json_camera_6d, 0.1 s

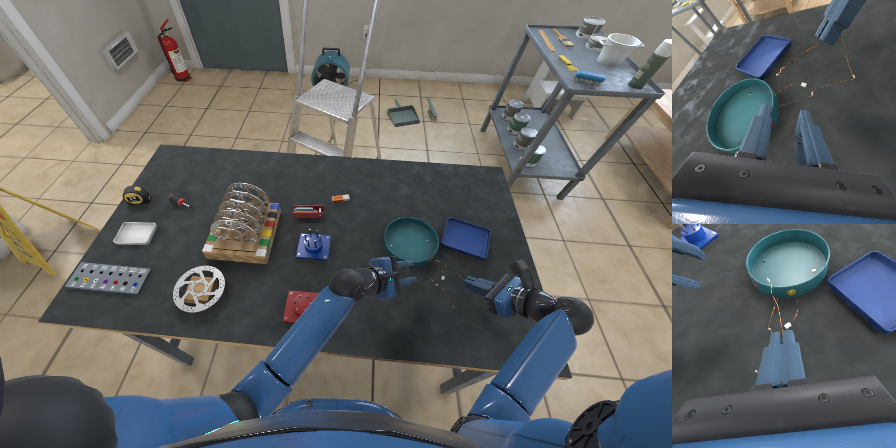R 359 158 792, -51 -12 85, 76 -52 38, 2. L 192 126 787, 75 -4 66, 13 99 -9, 30. Base. Camera 1611, 0 -59 -81
{"right": {"position": [0.359, 0.158, 0.792], "rotation": [-0.401, -0.843, -0.359, 0.762, -0.524, 0.380], "gripper": 0.002}, "left": {"position": [0.192, 0.126, 0.787], "rotation": [0.645, -0.152, -0.749, 0.129, 0.988, -0.090], "gripper": 0.030}, "base": [0.000, 0.000, 0.000]}

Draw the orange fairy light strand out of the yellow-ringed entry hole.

{"right": {"position": [0.359, 0.158, 0.793], "rotation": [-0.401, -0.843, -0.359, 0.761, -0.525, 0.381], "gripper": 0.000}, "left": {"position": [0.209, 0.123, 0.780], "rotation": [0.666, -0.002, -0.746, 0.070, 0.996, 0.059], "gripper": 0.030}, "base": [0.000, 0.000, 0.000]}
